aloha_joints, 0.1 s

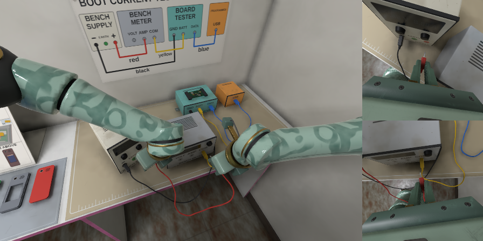R joints 81 50 -99 134 71 -85 92, 399 -145 913, 37 17 -91, 41 -91 0, 11. L joints 106 5 -124 107 -133 89 -64, 436 59 904, 32 26 -91, 60 -80 -1, 11. Torso joints 339. Base. Head -5 46. Camera 145 -8 1377, 69 -6 -72, -9 -100 0
[1.857, 0.092, -2.160, 1.860, -2.318, 1.556, -1.115, 0.10, 1.417, 0.866, -1.730, 2.331, 1.233, -1.484, 1.598, 0.10, 0.339, 0.000, 0.000, 0.000, -0.089, 0.801]

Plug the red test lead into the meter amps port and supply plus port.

[1.820, 0.105, -2.184, 1.827, -2.349, 1.526, -1.127, 0.00, 1.421, 0.867, -1.729, 2.335, 1.237, -1.487, 1.601, 0.00, 0.338, 0.000, 0.000, 0.000, -0.091, 0.802]
